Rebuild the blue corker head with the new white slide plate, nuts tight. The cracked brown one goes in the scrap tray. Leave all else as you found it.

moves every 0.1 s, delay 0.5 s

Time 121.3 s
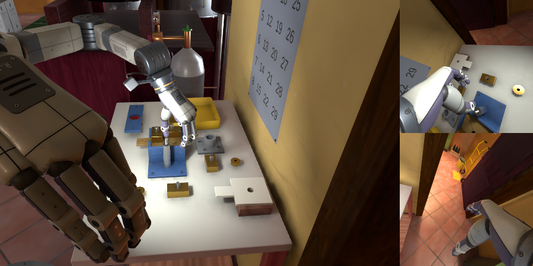C535 R475551293500600500592500461096t515488623i521606624m504606625r487607622l472604602e399549257 L487613412489599508419486558044t515483625i524424626m506424626r490460566l479461559e418562479

L496522534501528501500
L497525518501518501500
L499520507
L500512501
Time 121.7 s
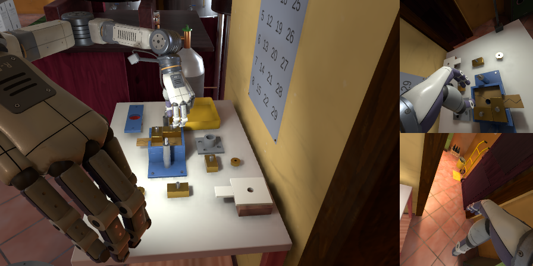C535 R475551293500600500592500461096t515488623i521606624m504606625r487607622l472604602e399549257 L484612435494599514459485590040t515480624i524426625m506425625r490460566l479461560e407561485

L500505499
hold
hold
hold
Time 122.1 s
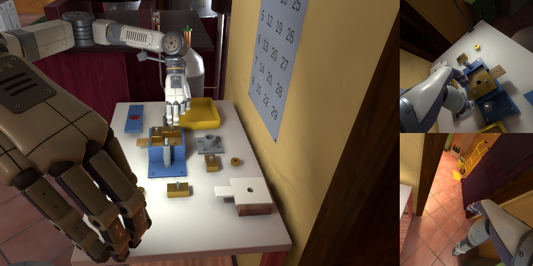C535 R475551293500600500592500461096t515488623i521606624m504606625r487607622l472604602e399549257 L483620447498599515491484598042t515481625i524425625m506425625r490460566l479461560e407561485

hold
hold
L500507500
L501514499
L501519499
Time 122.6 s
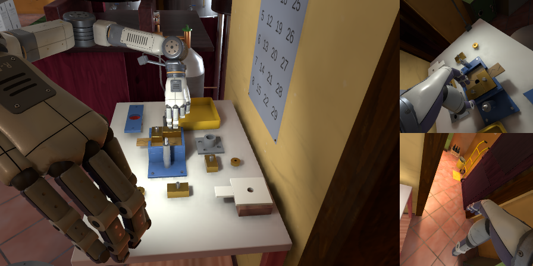C535 R475551293500600500592500461096t515488623i521606624m504606625r487607622l472604602e399549257 L483622447498599516491484598042t515481625i524425625m506425625r490460566l479461560e408561485

L501518500
L500517501
L499515501t500494500i500505500m500505500
L500509500
Lt500494500i500505500m500505500
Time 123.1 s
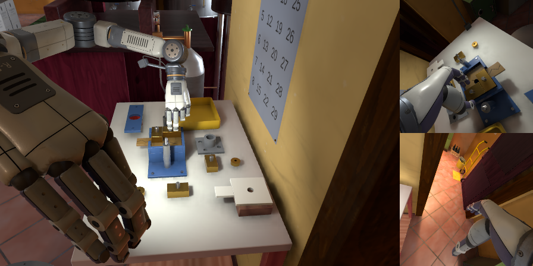C535 R475551293500600500592500461096t515488623i521606624m504606625r487607622l472604602e399549257 L483625447498599516491484598042t515481625i524425625m506425625r490460566l479461560e408562485

Lt500499500m500502500
Lt501486497i499507499m500506498r500500499l500500499
Lt502472491i499513496m499512495r500500497l501500497
Lt504462484i498518494m499517493
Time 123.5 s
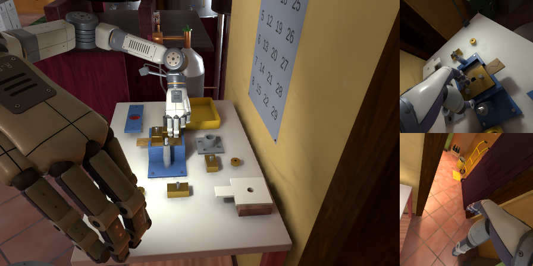C535 R475551293500600500592500461096t515488623i521606624m504606625r487607622l472604602e399549257 L483631447498599516491484598037t515479625i524427626m506427625r490460566l479461560e409562484

Lt504463485i498518494r500500497l501499497
Lt504463485i498519495m500518494r500500497l501500497
Li498519494m500518493r500500497
Lr500500497l500500498
Lr500500497l500500498
hold
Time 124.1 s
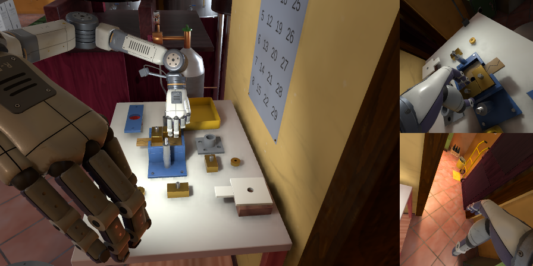C535 R475551293500600500592500461096t515488623i521606624m504606625r487607622l472604602e399549257 L483632447498599516491484598030t515475624i524430625m506430625r490460564l479461557e409562484

L500499499r500499497l500499498
L500496499
L500491500
L500485500
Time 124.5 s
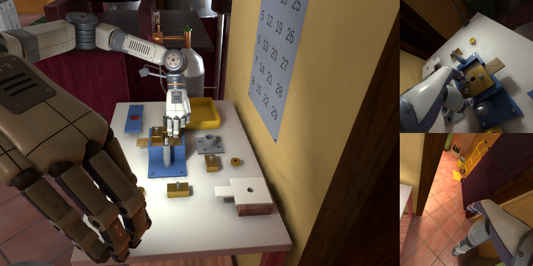C535 R475551293500600500592500461096t515488623i521606624m504606625r487607622l472604602e399549257 L483632447498599516491484598030t515475624i524431625m507430625r490460561l479461554e409562484

L499481500r499499499l500499499
L499478499
L500478500
L500474499r500498499l500499500
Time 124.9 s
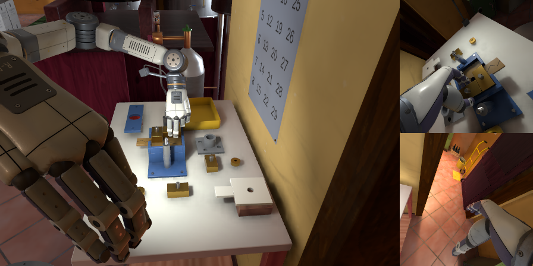C535 R475551293500600500592500461096t515488623i521606624m504606625r487607622l472604602e399549257 L483632447498599516491484598030t515475624i524430625m507430625r490460557l479460552e409562484

L499466498
L490463489
L476470475
L464483462
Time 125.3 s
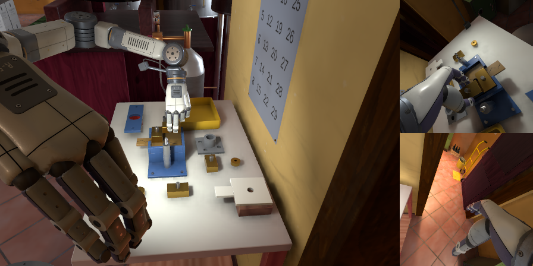C535 R475551293500600500592500461096t515488623i521606624m504606625r487607622l472604602e399549257 L483626447498599516491484598030t515475624i524430625m507430625r490459556l478459551e408562485

L459494456
L458505455
L459515456
L462525459500500501500
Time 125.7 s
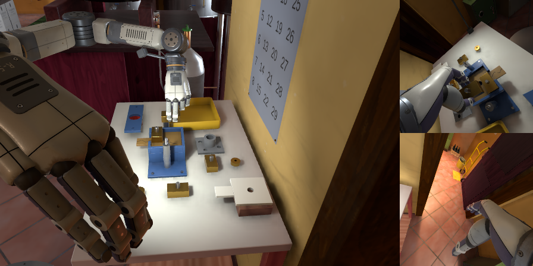C535 R475551293500600500592500461096t515488623i521606624m504606625r487607622l472604602e399549257 L482614446498599516491484598030t515475624i524430625m507430625r490457556l478458551e407561485

L466534464
L470542468
L475548474
L481548480
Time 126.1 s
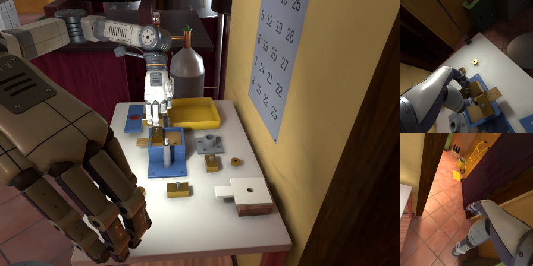C535 R475551293500600500592500461096t515488623i521606624m504606625r487607622l472604602e399549257 L468611430499599516491484598030t515475624i524430625m507430625r490457556l478458551e401560488

L486545486500501500500
L492535491
L496524496
L499514499t502480495i499510498m499509497
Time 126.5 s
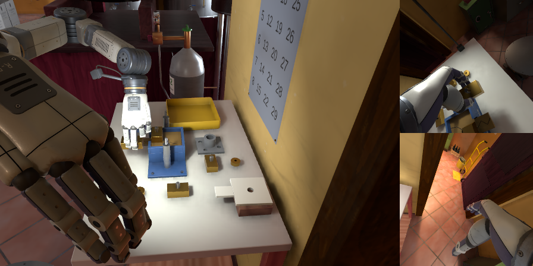C535 R475551293500600500592500461096t515488623i521606624m504606625r487607622l472604602e399549257 L455624415498599517491483598030t515475624i524430625m507430625r490457556l478458551e400559488

L500506500t501500500i500501500m500501500
Lt500502500i500498500m500498500
Lt500503499i500496500m500496500
Lt500506499i500493500m500493500r500501502l500501501
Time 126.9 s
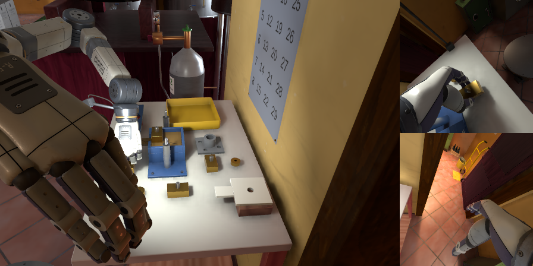C535 R475551293500600500592500461096t515488623i521606624m504606625r487607622l472604602e399549257 L450641409498599517492483598030t515475624i524430625m507430625r490457556l478458551e406561486

Li500495500m500495500r500503503l501502505
Lt500503500i499498500m499499500r500502506l500501503
L500498500r500501504l501502505
L500491500t500499500l501501504
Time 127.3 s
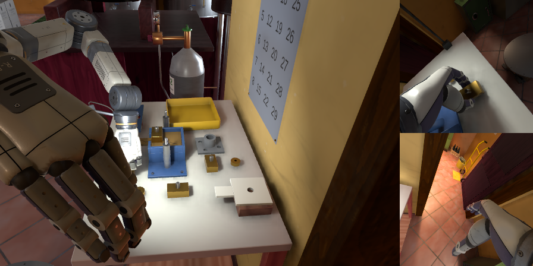C535 R475551293500600500592500461096t515488623i521606624m504606625r487607622l472604602e399549257 L449645408498599517492483598033t515478625i524430625m507429625r490457556l478458551e407562485

L500482500i500501500r500500502
L500473501r500500502
L501468503t500506500i500494500m500493500r500500502l500500502e489498505
L507464511t500513500i500487500m500486500r500500502e486498507
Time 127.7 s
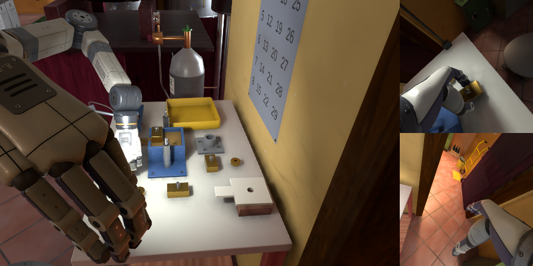C535 R475551293500600500592500461096t515488623i521606624m504606625r487607622l472604602e399549257 L449645408498599517492483598045t515483624i524424625m507424625r490459559l478460554e407562485

L514463521499500500500r500500502e484498507
L522466532r500500502e483497507
L525472539498500500500
L528477542i500499500
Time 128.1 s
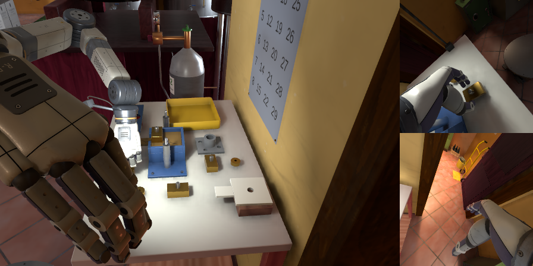C535 R475551293500600500592500461096t515488623i521606624m504606625r487607622l472604602e399549257 L449639409498599517492483598043t515482624i524425625m506425625r490459563l479461558e405561486

L529479543499499500500
L529481544
L528485543499500500500
L522499533
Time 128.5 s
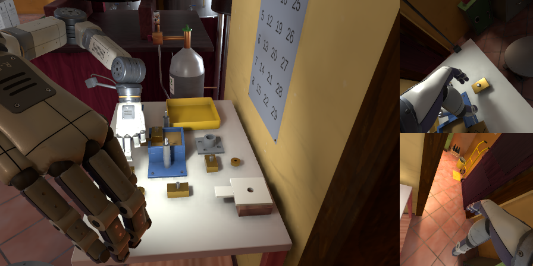C535 R475551293500600500592500461096t515488623i521606624m504606625r487607622l472604602e399549257 L454625416499599516492484598068t515494624i524412625m506412625r490459565l478461560e399560488

L515514522500500500500
L507521511
L503518505
L501510500500500499500
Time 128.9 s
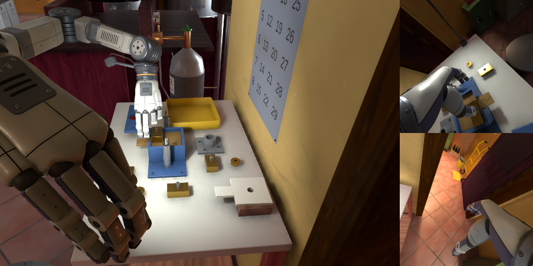C535 R475551293500600500592500461096t515488623i521606624m504606625r487607622l472604602e399549257 L464617432498599514491486599069t515496624i524412625m506411625r490459566l479461560e396559489

hold
hold
hold
hold
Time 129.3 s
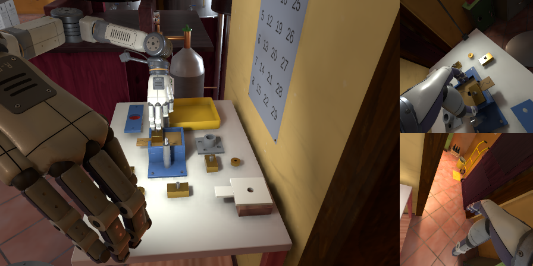C535 R475551293500600500592500461096t515488623i521606624m504606625r487607622l472604602e399549257 L470619442498599513491487599069t515496624i524412625m506411625r490459566l479461560e397560489

hold
hold
L500507500
L500514499
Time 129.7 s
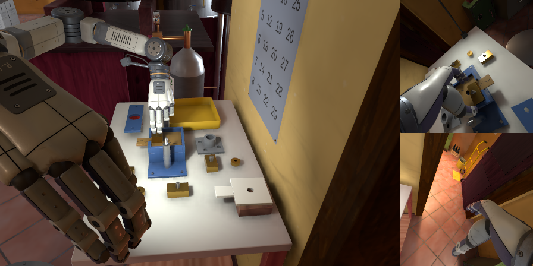C535 R475551293500600500592500461096t515488623i521606624m504606625r487607622l472604602e399549257 L471622443499599513491487599069t515496624i524412625m506411625r490459566l479461560e398560489

L500520499
L500519500
L500518500
L500515500500499500500t500493500i500505500m500505500
L500509500
Lt500493500m500505500
L500500500t500499500i500505500m500505500
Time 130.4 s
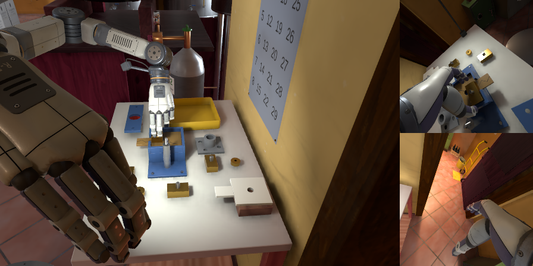C535 R475551293500600500592500461096t515488623i521606624m504606625r487607622l472604602e399549257 L471626442499599513491487599069t515496624i524412625m506411625r490459566l479461560e398560488

Lt500499500i500501500m500501500
Lt501484499i500507500m500507499r500500499l500500499
Lt502469495i499513498m500513497r500500497l501500497
Lt503459490i498519497m500518495
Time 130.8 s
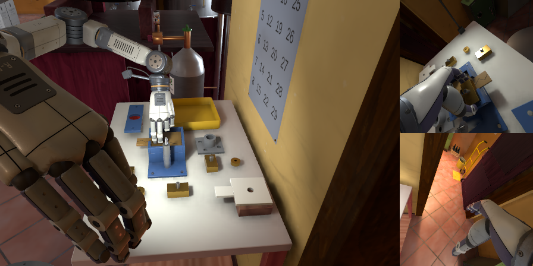C535 R475551293500600500592500461096t515488623i521606624m504606625r487607622l472604602e399549257 L471632442499599513490487599061t515491624i524415625m506415625r490459566l479461560e399560488

Lr500500497
Lt503459489i499521497m499520495r500500497l501500497
Li499521497
Lt503460489r500500497
Lr500500497l500500498
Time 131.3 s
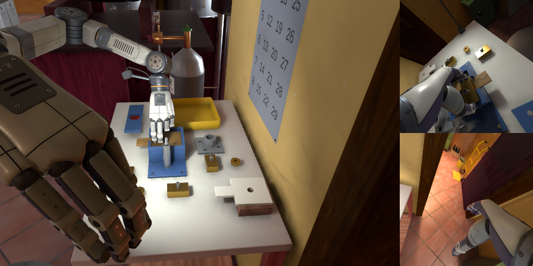C535 R475551293500600500592500461096t515488623i521606624m504606625r487607622l472604602e399549257 L471632442499599513490487599057t515489624i524417625m506417625r490460564l479461558e399560488

hold
hold
L500498500r500499498l500499498
L500493500
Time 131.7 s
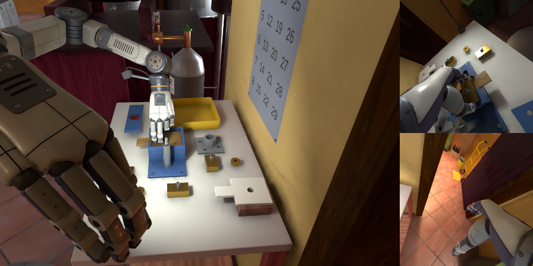C535 R475551293500600500592500461096t515488623i521606624m504606625r487607622l472604602e399549257 L471632442499599513490487599056t515488624i524418625m506417625r490460561l479461555e399560488

L500487500
L500482500r499499499l500499499
L499481500
L500479499
L499478499r500498499l500499500
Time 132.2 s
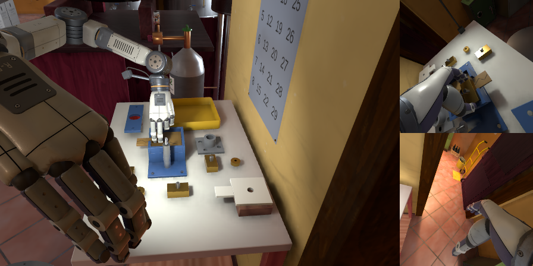C535 R475551293500600500592500461096t515488623i521606624m504606625r487607622l472604602e399549257 L471632442499599513490487599056t515488624i524417625m506417625r490460558l479460553e399560488

L492476498e491502504
L482478498
L465490496
L451506494
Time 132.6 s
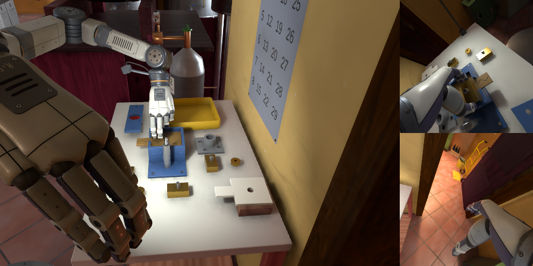C535 R475551293500600500592500461096t515488623i521606624m504606625r487607622l472604602e399549257 L471627443499599513490487599056t515488624i524417625m506417625r490458556l478459551e398559488

L442518493
L443522493
L452531494e466495503
L464539495e481497501
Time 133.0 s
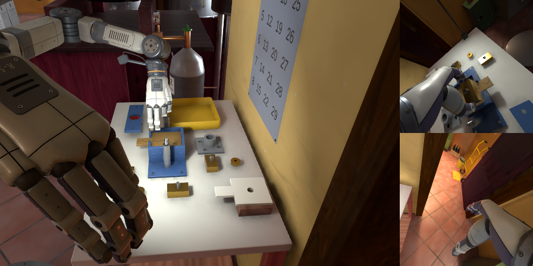C535 R475551293500600500592500461096t515488623i521606624m504606625r487607622l472604602e399549257 L468619442499599513490487599056t515488624i524417625m506417625r490457556l478458551e395560489

L480544497e498501500
L492541499500499501500
L499531500
L500520500t503469494i498516498m500515497
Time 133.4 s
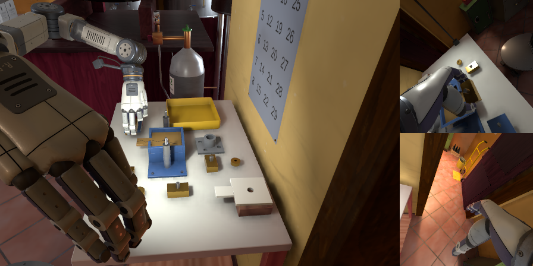C535 R475551293500600500592500461096t515488623i521606624m504606625r487607622l472604602e399549257 L448624439499599513490487599056t515488624i524417625m506417625r490457556l478458551e378557492

L500509500t501489499i499505500m500505499
L500502499500501500500t500501500i500499500m500499500
Lt500503500i501497500m500497500
Lt500504500i501495500m500495500
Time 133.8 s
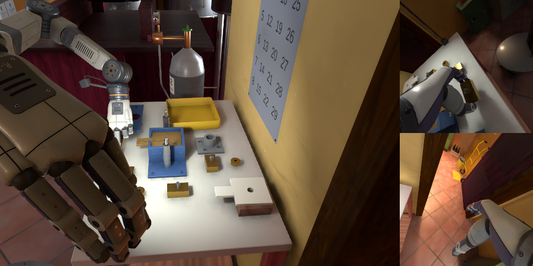C535 R475551293500600500592500461096t515488623i521606624m504606625r487607622l472604602e399549257 L439640438499599513490487599056t515488624i524417625m506417625r490457556l478458551e376556492

L500500500t500509499i500491500m500491500r500502504l501502503
Lt500507500i500495500m500495500l500501503
Lt500503500i499500500m501500500r500502507l501502505
L500495500t500499500i500503500m500503500r500500504l500501503
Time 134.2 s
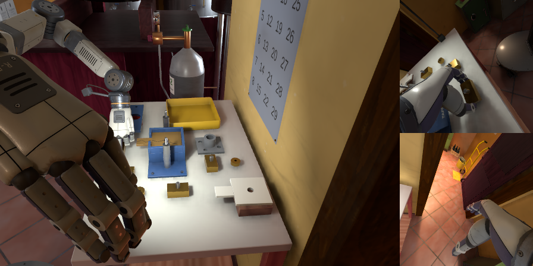C535 R475551293500600500592500461096t515488623i521606624m504606625r487607622l472604602e399549257 L439645438498599513489487599058t515489624i523416625m506416625r490457556l478458551e378557492

L500487500t500497500r500500503l500500502
L500478500r500500502l500500502
L500471500r500500502
L506466500498500499500t500488500i500511500m500511500r500501503l501501503
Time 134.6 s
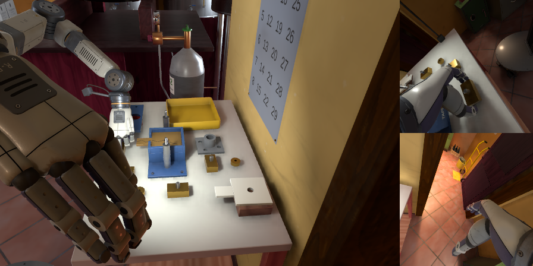C535 R475551293500600500592500461096t515488623i521606624m504606625r487607622l472604602e399549257 L439645437498599513490487599074t515497624i524408625m506408625r490459558l478459553e379557492

L516464500496500499500t500490500i500504500m500505500r500501502l501501501
L530469499494500500500t500496500i500503500l501500501
L543479498493501500500t500496500i500505500m500505500l500500501
L545493498493501500500t500492499m500505499l500499500
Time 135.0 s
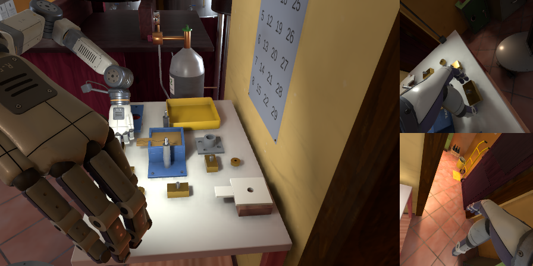C535 R475551293500600500592500461096t515488623i521606624m504606625r487607622l472604602e399549257 L439641437498599513490487599070t515496624i524411625m506411625r490459563l478460557e377556492

L537508499494500499500t501477496i499512499m500512498r500500498l500500498
L523516500496500499500t500496500i500503500m500502500r500499500l501500500
L511517500t500505501i500499500r500500501l500501501
L502513500
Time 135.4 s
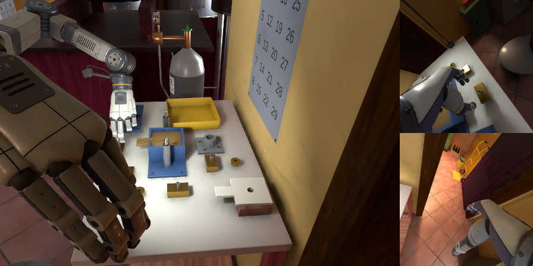C535 R474551293500600500592500461096t515488623i521606624m504606625r487607622l472604602e399549257 L444628437499600509490491599055t515487624i524417626m506417625r490460566l479461559e375556492

L500507500500500500500
hold
L500500500t500501500
hold
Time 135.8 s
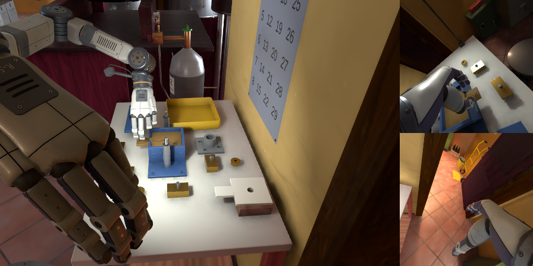C535 R475551293500600500592500461096t515488623i521606624m504606625r487607622l472604602e399549257 L458629437500600501490499600031t516472622i523427625m506426624r490460565l479461558e387559491

hold
hold
hold
L500506500
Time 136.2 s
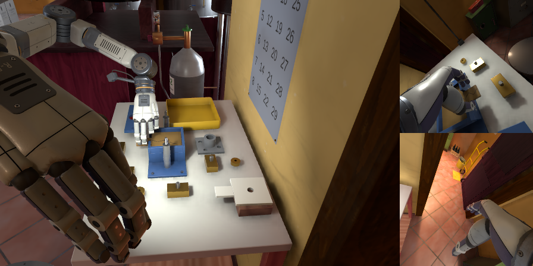C535 R475551293500600500592500461096t515488623i521606624m504606625r487607622l472604602e399549257 L459632437500600500491500600045t515483624i524423625m506423625r490460566l478461560e389559491

L501511500
L501514500
L500511500t500494500i500506500m500505500
L500507500t500488500i500512500m500511500
Li500512500m500511500
Lt500496500i500502500m500504500
Lt501487497i499505498m500503498r500500498l501499499
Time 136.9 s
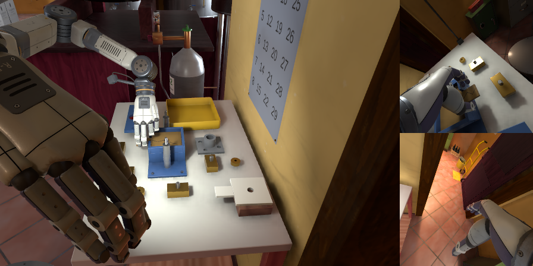C535 R475551293500600500592500461096t515488623i521606624m504606625r487607622l472604602e399549257 L459635437500600500491500600045t515483624i524423625m506423625r490460566l478461560e390559491

Lt503472491i498511496m500509495r500500497l501500497
Lt504463485i498517494m499515493
Lt504466486i498518494r500500497l501500497
Lt503465486i498521494m499519493r500500497l501500497
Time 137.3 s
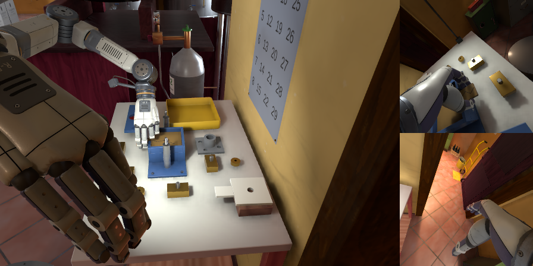C535 R475551293500600500592500461096t515488623i521606624m504606625r487607622l472604602e399549257 L459637437500600500491500600032t515478625i524431626m506431626r490460566l478461560e391560490

Lr500500497
Lr500500497l500500498
Lr500500497l500500498
L500497500
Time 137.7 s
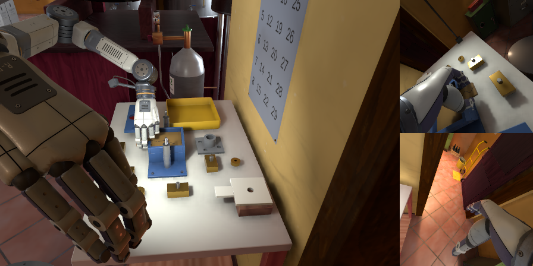C535 R475551293500600500592500461096t515488623i521606624m504606625r487607622l472604602e399549257 L459637437500600500491500600030t516474624i524430625m506430625r490460563l479461557e391560490

L500491500t504464485r500499498l500499498e495502502
L500485500e493503502
L500482500
L499481500r499499499l500499499
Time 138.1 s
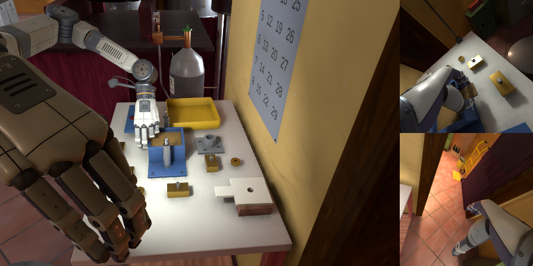C535 R475551293500600500592500461096t515488623i521606624m504606625r487607622l472604602e399549257 L459637437500600500491500600030t515475624i524431625m506430625r491460560l479461554e391560490

L499481500
L500477500
L500471500r500498499l500499499
L502463501500497500500
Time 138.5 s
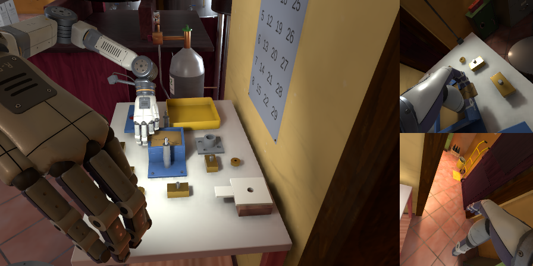C535 R475551293500600500592500461096t515488623i521606624m504606625r487607622l472604602e399549257 L459633437500600500491500600030t515475624i524430625m506430625r491460558l479460552e390560491

L504458503500492499500
L510462510500485499500
L518474520500478499500
L526487529500472499500
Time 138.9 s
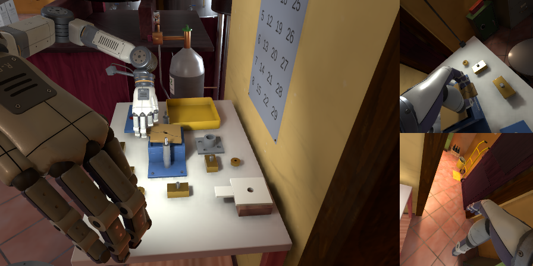C535 R475551293500600500592500461096t515488623i521606624m504606625r487607622l472604602e399549257 L459625437500600500491500600030t515475624i524430625m506430625r490459557l478459551e387560491

L529496533500469499500
L530499533500469499500
L530500533501469499500e499498500
L529500532501469498500e500499500
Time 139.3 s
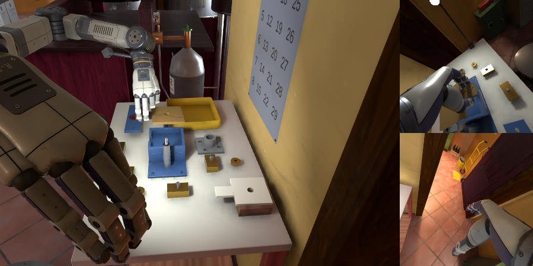C535 R475551293500600500592500461096t515488623i521606624m504606625r487607622l472604602e399549257 L461611439501600500478500598030t515475624i524430625m506430625r490457556l478458551e384559492

L529500532501469498500e501499500
L530499533501469498500
L530500533502469499500
L530500532502469499500
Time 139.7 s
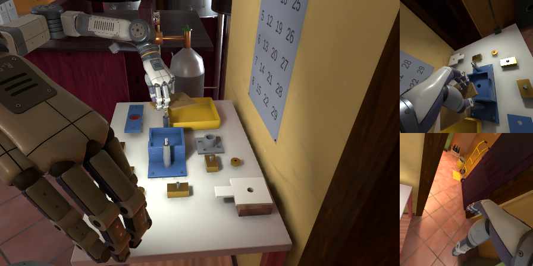C535 R475551293500600500592500461096t515488623i521606624m504606625r487607622l472604602e399549257 L472609452501600500441500581030t515475624i524430625m506430625r490457556l478458551e381558492

L530500531502470499500
L530502532502470499500
L530507531502469500500
L524518526502473500500
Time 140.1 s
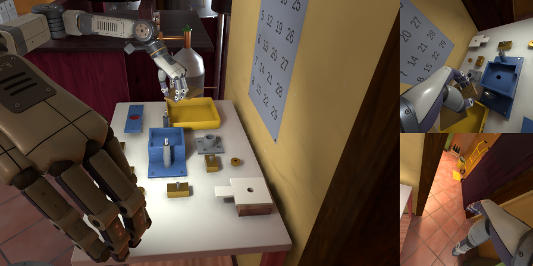C535 R475551293500600500592500461096t515488623i521606624m504606625r487607622l472604602e399548257 L483609465502600502414500550030t515475624i524430625m506430625r490457556l478458551e382557492

L516533516501479500500
L507545507501488500500
L502551501
L500544500
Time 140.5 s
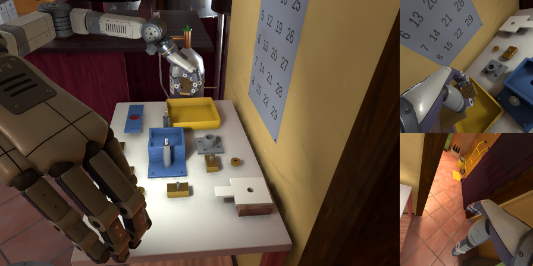C535 R475551293500600500592500461096t515488623i521606624m504606625r487607622l472604602e399548257 L494609478501600504401500512030t515475624i524430625m506430625r490457556l478458551e388556491

L499532500
L500518500
hold
L500502500
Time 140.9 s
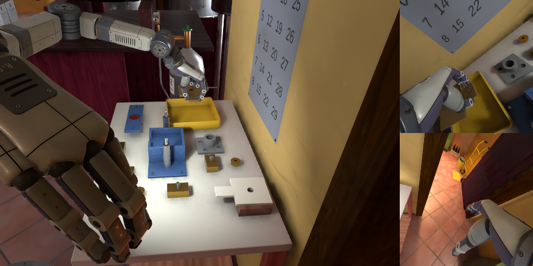C535 R475551293500600500592500461096t515488623i521606624m504606625r487607622l472604602e399548257 L500622484499600505401500487030t515475624i524430625m506430625r490457556l478458551e395557489

hold
hold
hold
hold
